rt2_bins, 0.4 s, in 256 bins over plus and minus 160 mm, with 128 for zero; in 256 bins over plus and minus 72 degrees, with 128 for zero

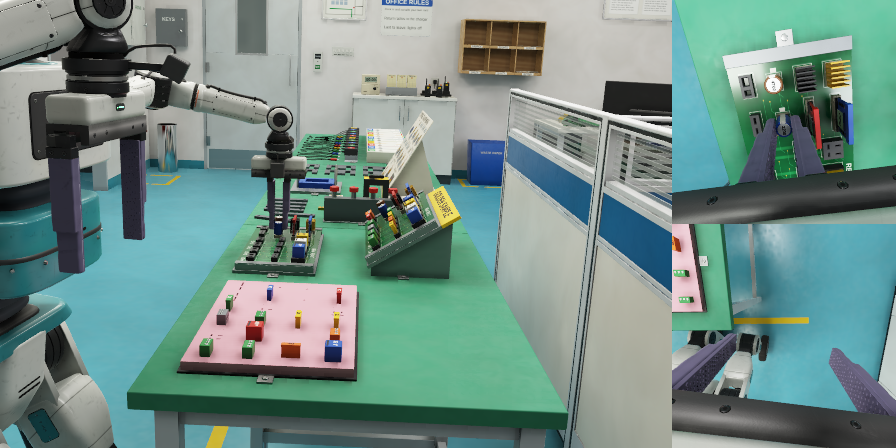R 360 -301 1061, 0 0 -100, 0 -100 0, 128. L 297 656 856, 0 0 -100, 99 15 0, 20. Base. Camera 753 -1013 1280, -18 96 -24, 98 19 3

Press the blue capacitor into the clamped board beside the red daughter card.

0 128 128 128 128 128 128 0 128 128 128 128 128 128 185 128 128 128
